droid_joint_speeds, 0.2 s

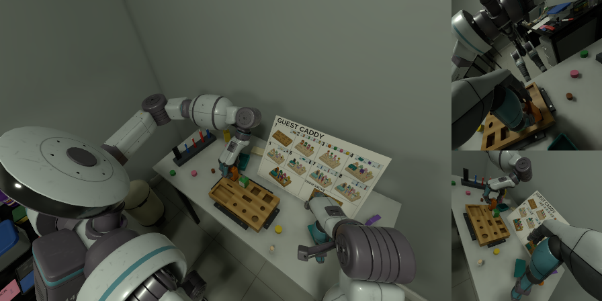R joints 38 69 40 126 98 -99 -1, 493 -453 1034, 0 1 -100, 83 56 0, 119, tips 21 -14 152, 30 130 154, 6 130 155. L joints 127 19 -86 96 128 -102 -97, 586 -60 908, 1 2 -100, 100 1 1, 29, tips 21 -30 153, 33 -79 155, 9 -80 154. Torso joints 280. Camera 221 -454 1634, 45 50 -74, 63 -76 -13

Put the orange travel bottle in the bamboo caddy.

[0.00, 0.00, 0.00, 0.00, 0.00, 0.00, 0.00, 0.00, 0.000, 0.000, 0.000, 0.000, 0.000, 0.000, 0.000, 0.000, 0.000, -0.07, 0.00, -0.03, 0.01, -0.08, 0.05, 0.03, 0.88, 0.000, 0.000, 0.000, 0.000, 0.000, 0.000, 0.000, 0.000, 0.000, 0.000]
